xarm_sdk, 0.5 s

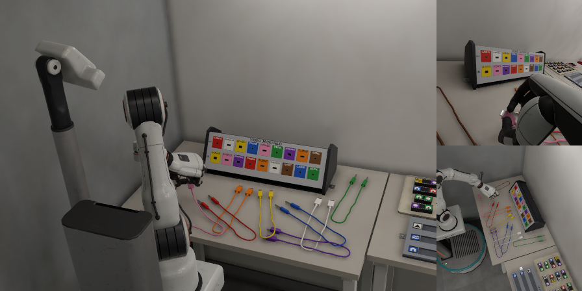R 558 175 71, 27 11 -96, 63 -77 9, 5, tips 26 46 156, 26 81 159, 9 64 88, -14 62 79, -31 59 72. Base. Camera -922 -628 1178, 79 36 -50, 38 -92 -7
arm.set_servo_cartesian([557.5, 174.6, 70.6, 174.4, -16.2, 41.2])
arm.set_gripper_position(34)
arm.move_thumb(25.8, 45.9, 155.9)
arm.move_index(25.6, 81.0, 158.6)
arm.move_middle(9.1, 64.4, 88.3)
arm.move_ring(-14.2, 61.7, 79.2)
arm.move_little(-31.5, 59.1, 71.7)
base.move(0.0, 0.0, 0.0)

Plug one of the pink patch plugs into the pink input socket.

arm.set_servo_cartesian([518.5, 193.3, 13.2, 179.7, -21.9, 53.7])
arm.set_gripper_position(0)
arm.move_thumb(28.7, 77.0, 137.8)
arm.move_index(32.5, 51.0, 137.1)
arm.move_middle(9.0, 64.4, 87.6)
arm.move_ring(-14.4, 61.9, 79.0)
arm.move_little(-30.9, 59.1, 71.8)
